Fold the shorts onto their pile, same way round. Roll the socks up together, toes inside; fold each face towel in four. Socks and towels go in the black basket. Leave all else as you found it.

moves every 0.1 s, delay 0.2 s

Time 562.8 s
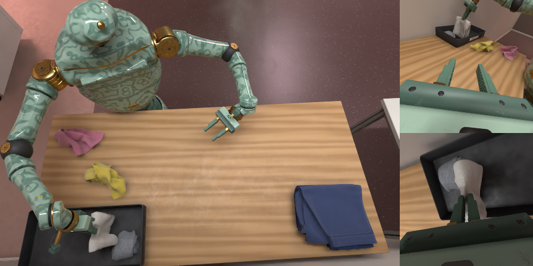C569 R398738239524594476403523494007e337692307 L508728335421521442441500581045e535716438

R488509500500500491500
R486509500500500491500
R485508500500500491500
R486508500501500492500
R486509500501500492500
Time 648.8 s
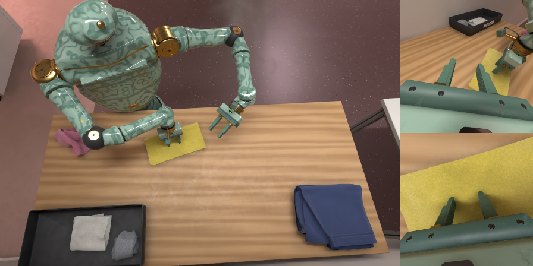C569 R466775342508597475405500468050e398706324 L514733339435535432433516573044e538700447

R499501500500500500492
hold
hold
hold
R500501500500500500495
hold
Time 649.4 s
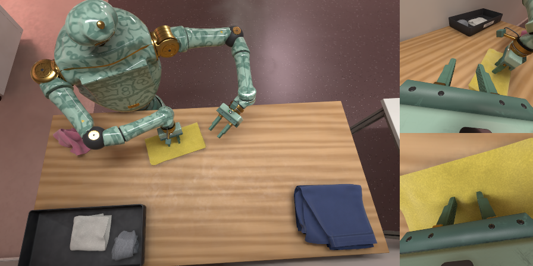C569 R466775342508597475405500468042e398706324 L514733339435535432433516573044e538700447

R499501500500500500494
hold
hold
R500501500500500500494
hold
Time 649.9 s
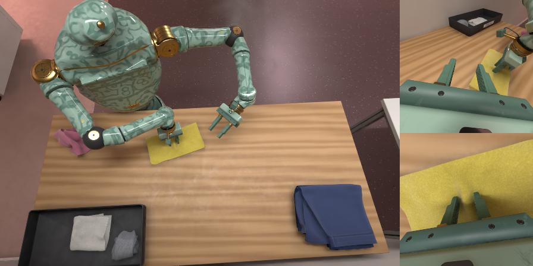C569 R466775342508597475405500468032e398706324 L514733339435535432433516573044e538700447

hold
R499501500500500500495
hold
hold
R500501500500500500493
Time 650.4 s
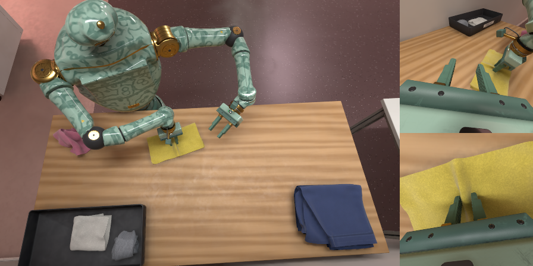C569 R466775342508597475405500468021e398706324 L514733339435535432433516573044e538700447

hold
R500501500500500500495
hold
R499501500500500500494
hold
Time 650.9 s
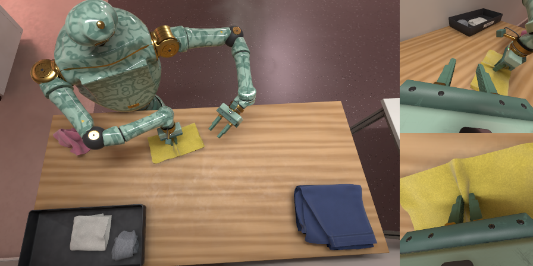C569 R466775342508597475405500468013e398706324 L514733339435535432433516573044e538700447

hold
R500501501500500500495
R500501501500500500495
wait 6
R500496500
R500490500
R499483500
R499478501
